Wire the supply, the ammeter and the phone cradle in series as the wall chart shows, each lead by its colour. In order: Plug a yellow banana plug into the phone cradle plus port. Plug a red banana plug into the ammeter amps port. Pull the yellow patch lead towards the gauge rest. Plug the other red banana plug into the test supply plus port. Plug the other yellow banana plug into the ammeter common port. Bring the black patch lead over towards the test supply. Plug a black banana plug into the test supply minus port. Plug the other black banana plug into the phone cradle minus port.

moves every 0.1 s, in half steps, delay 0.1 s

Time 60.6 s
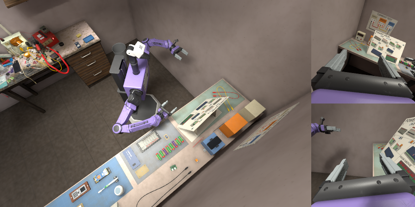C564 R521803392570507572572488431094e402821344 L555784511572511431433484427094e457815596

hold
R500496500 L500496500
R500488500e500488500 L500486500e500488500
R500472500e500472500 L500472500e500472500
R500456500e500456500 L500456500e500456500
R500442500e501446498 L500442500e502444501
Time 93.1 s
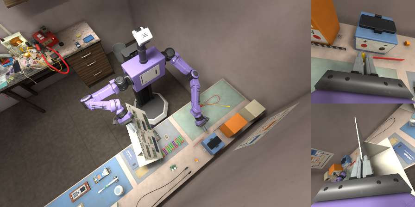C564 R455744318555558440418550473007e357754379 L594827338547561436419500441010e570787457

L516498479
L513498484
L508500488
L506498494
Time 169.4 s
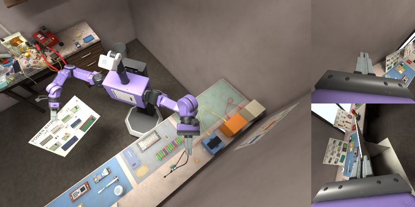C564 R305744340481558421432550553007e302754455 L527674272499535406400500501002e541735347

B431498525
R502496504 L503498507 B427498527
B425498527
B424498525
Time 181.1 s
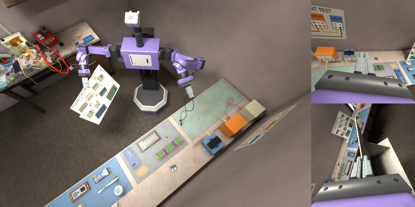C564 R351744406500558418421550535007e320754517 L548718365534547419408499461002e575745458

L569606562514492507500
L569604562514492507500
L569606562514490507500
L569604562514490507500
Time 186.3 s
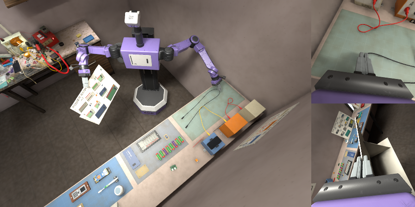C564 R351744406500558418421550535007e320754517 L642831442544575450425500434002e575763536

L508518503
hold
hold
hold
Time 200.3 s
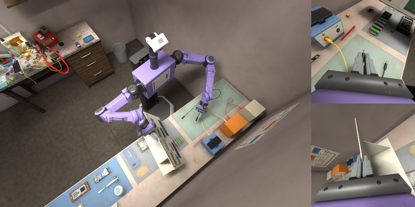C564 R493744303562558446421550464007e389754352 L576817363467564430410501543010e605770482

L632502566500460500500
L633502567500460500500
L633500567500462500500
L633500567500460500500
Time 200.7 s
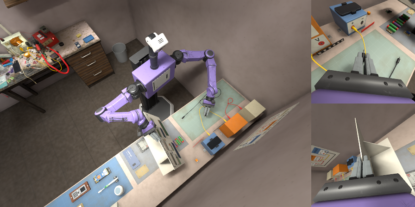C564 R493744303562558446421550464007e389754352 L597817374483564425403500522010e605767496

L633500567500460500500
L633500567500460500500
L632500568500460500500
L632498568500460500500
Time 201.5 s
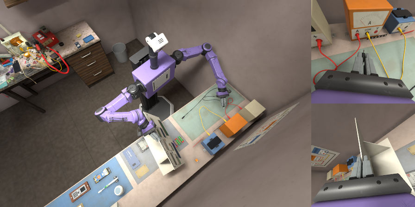C564 R493744303562558446421550464007e389754352 L640817396516564425402500479010e600763513

L633500571500460500500
L632500573500460500500
L633500571500460500500
L631502567500460500500
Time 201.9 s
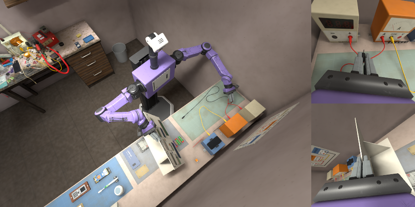C564 R493744303562558446421550464007e389754352 L658818406530564429408500461010e600763515

L621512549501466498500
L607526523501472498500
L584538493
L562546471500490500500
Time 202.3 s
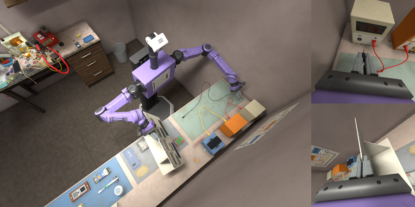C564 R493744303562558446421550464007e389754352 L680820415544564437418500443010e601764511

L543544461
L530538462
L518526473
hold
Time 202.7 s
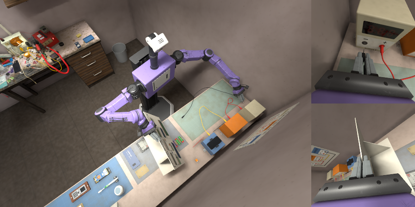C564 R493744303562558446421550464007e389754352 L687827409546564438420500441010e604768500

hold
hold
hold
hold
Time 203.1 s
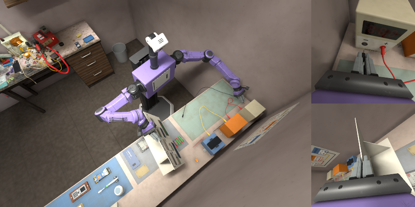C564 R493744303562558446421550464007e389754352 L688828408546564438420500440010e604769497

L498500499
hold
hold
hold
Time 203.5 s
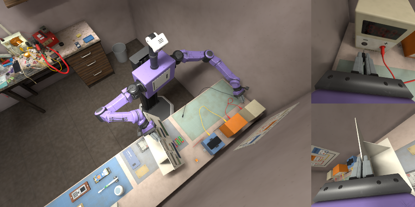C564 R493744303562558446421550464007e389754352 L688828408546564438420500441010e604769497

hold
hold
hold
hold
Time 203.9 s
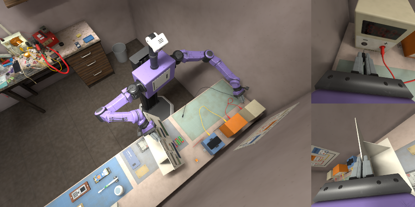C564 R493744303562558446421550464007e389754352 L688828408546564438420500441010e604769497

hold
hold
hold
hold
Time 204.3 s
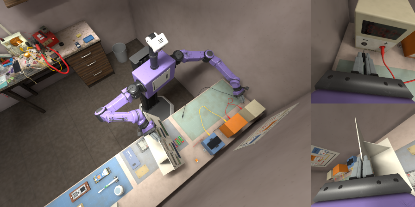C564 R493744303562558446421550464007e389754352 L688828408546564438420500441010e604769497

hold
hold
hold
hold
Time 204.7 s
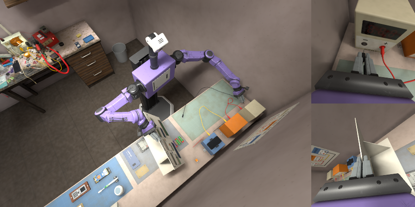C564 R493744303562558446421550464007e389754352 L688828408546564438420500441010e604769497

hold
hold
hold
hold
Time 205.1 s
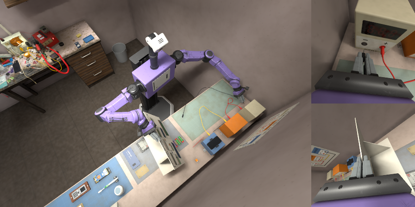C564 R493744303562558446421550464007e389754352 L688828408546564438420500441010e604769497

hold
L508498491
L517498482
L521498476
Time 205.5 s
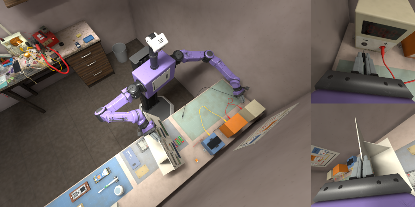C564 R493744303562558446421550464007e389754352 L688828407546564438420500441010e604769497

L520498477
L516498479
L514498483
hold
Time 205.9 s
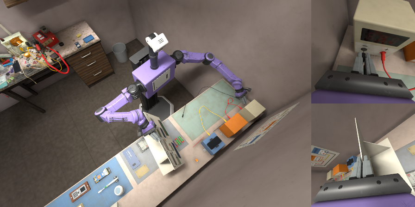C564 R493744303562558446421550464007e389754352 L691828404546564438420500441010e605771491

L504500493
hold
hold
L508502488
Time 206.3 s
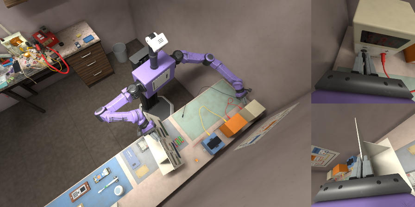C564 R493744303562558446421550464007e389754352 L692828403546564438420500441010e605771489

L511502483
L514502478
L514504478
hold
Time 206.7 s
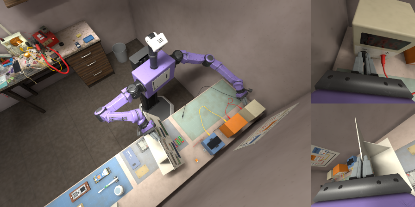C564 R493744303562558446422550464007e389754352 L693828402545565439420500441010e605772486

hold
L510506488
L510508485
R503502495
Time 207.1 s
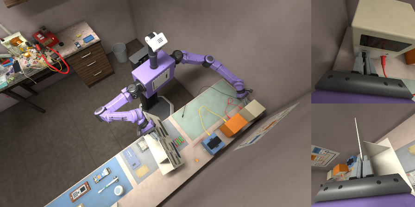C564 R493744303562558446422550464007e389754352 L693828401545565439420500441010e604772484

R505502496
L508508488
L506504492
L501504496
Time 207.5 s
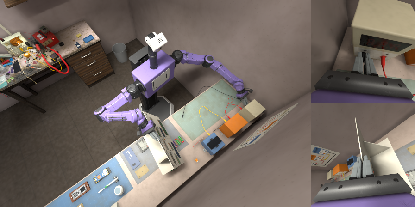C564 R492744304562557446422550464007e389754353 L693828401545565439420500440010e604772484

R508500496 L499504502
L497502501
hold
hold
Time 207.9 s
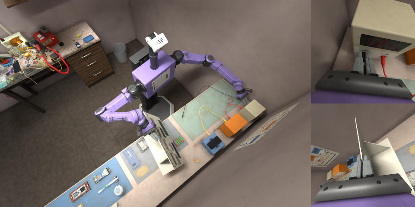C564 R493744303561558446421550464007e389754353 L693828401546564438420500440010e605772486

L497502501
hold
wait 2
L497502501500500500520
hold
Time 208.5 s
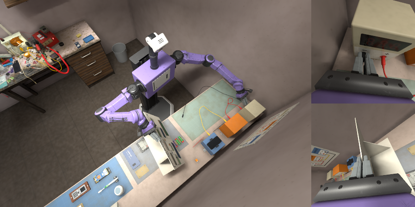C564 R493744303562558446421550464007e389754352 L693828401546564438420500440010e605772486

R499498502
L500500500
L500496500
L497478505
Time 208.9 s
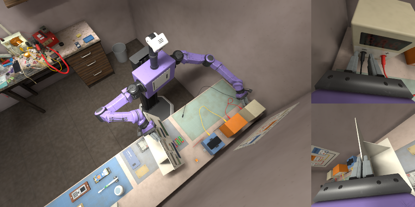C564 R493744303562558446421550464007e389754352 L693828401546564438420500440030e605772487

L491456513
L483428525
L473408533500502500500
L454398534500506500500e495458583
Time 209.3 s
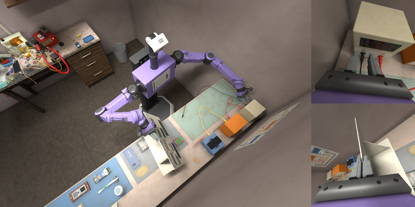C564 R493744303562558446421550464007e389754352 L692821403546564438420501440030e605769491

L429404527502510501500
L398434509502516501500
L375466489502522501500
L359494474502528501500
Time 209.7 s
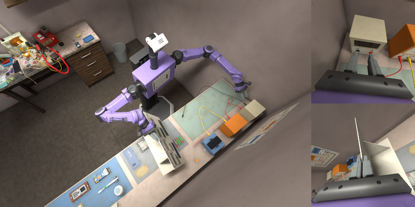C564 R493744303562558446421550464007e390754352 L683808407544564437418501443030e603762504

L353506465502530501500
L350510463501532503500
L350512463499532502500
L348512464499532502500
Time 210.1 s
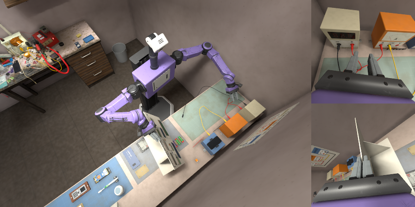C564 R493744303562558446421550464007e390754352 L658807402532565431409501458030e601760513

L348512464500530500500
L350510463502530501500
L350512463502530501500
L351512464502532501500
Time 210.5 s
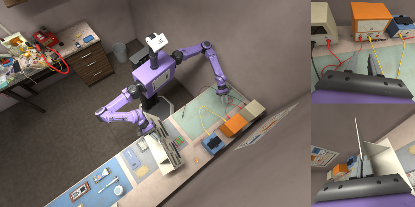C564 R493744303562558446421550464007e390754352 L634809396521565427404501473030e599760516

L350512466502532501500
L352510467502532501500e505510484
L351510468502530501500
L351510468502530501500
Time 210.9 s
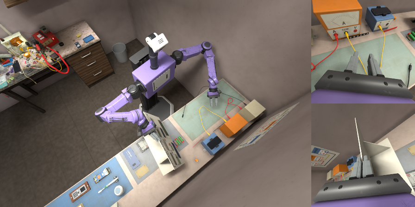C564 R493744303562558446421550464007e390754352 L610811390508565425400501490030e600761515

L351512468500530500500
L356514472499530502500
L360518477499528502500
L368524485502526501500
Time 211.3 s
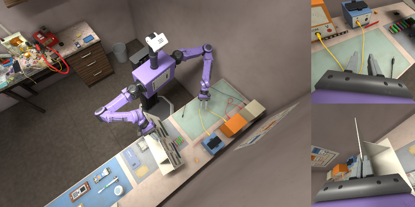C564 R493744303562558446421550464007e389754352 L590813386497566425400501505030e602763509

L377530493502522501500e509524458
L389534501500520500500e504530464
L396538508499518502500
L404540511500516500500
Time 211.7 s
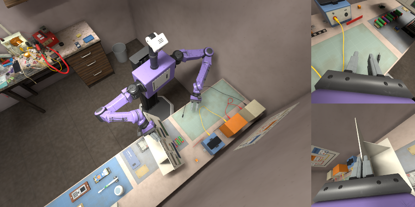C564 R493744303562558446421550464007e389754352 L569817383487566426402501518030e604766502

L407540513500516500500
L420536512500514500500
L433532511500512500500
L458520508
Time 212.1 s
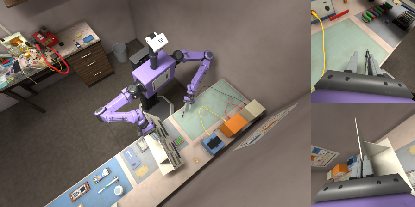C564 R493744303562558446421550464007e389754353 L554824385481566427404501526030e604771498

hold
L493502503
hold
hold
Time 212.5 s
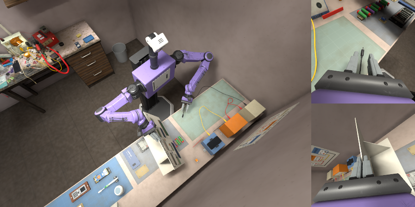C564 R493744303562558446421550464007e389754353 L549826386478566428404501529030e603773496

hold
L500500500
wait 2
L496516485
L492532473
L487546462500502500500
L489550462
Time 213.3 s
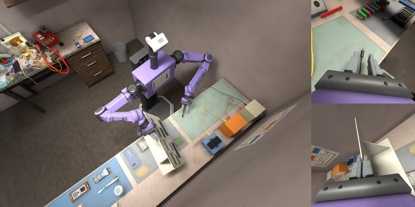C564 R493744303562558446421550464007e389754353 L548829383478566428404501529030e603774494

L491546470
L494540479
L497526491
L498514496
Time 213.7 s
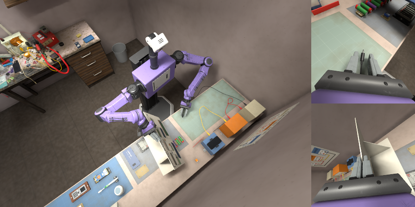C564 R493744303562558446421550464007e389754353 L547836378478566428405501530030e603779487

hold
hold
hold
L500500500500500500470
hold
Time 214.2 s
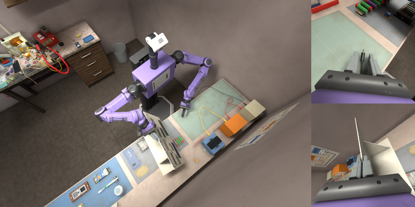C564 R493744303562558446421550464007e389754353 L547837378478566428405501530030e602780487

hold
hold
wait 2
L500480500
L501456498e505484503
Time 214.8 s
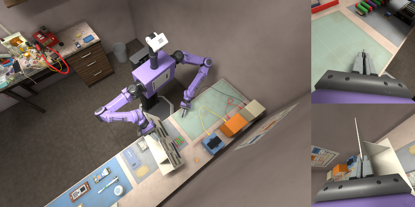C564 R493744303562558446421550464007e389754353 L547837378478566428405501530009e602780487

L506430492500498500500
L515420481
L534422456500492500500
L551434430500484500500
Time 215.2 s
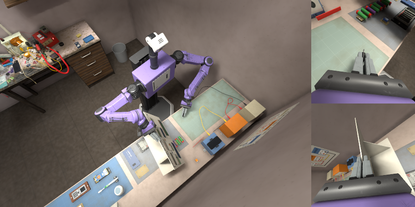C564 R493744303562558446421550464007e389754353 L547831378478566428404501530009e603776486

L557454418500472500500
L553472420500462500500
L544486431500456500500
L538490439498452499500
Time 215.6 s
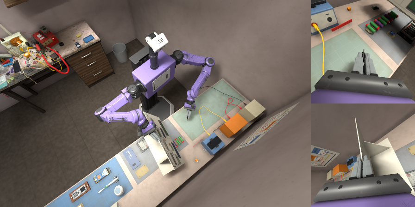C564 R493744303561558446421550464007e389754353 L556820366487566426402500518009e604773479

L535494444498450499500
L534496446498450499500e479520434
L534496446498450499500
L534496446498450499500
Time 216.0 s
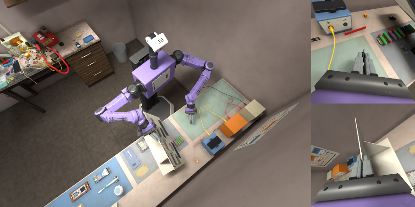C564 R493744303562558446421550464007e389754353 L562819356507566425400500492009e602775468

L534496448500450500500
L534494448500450500500
L534496448500450500500
L535500447498452499500
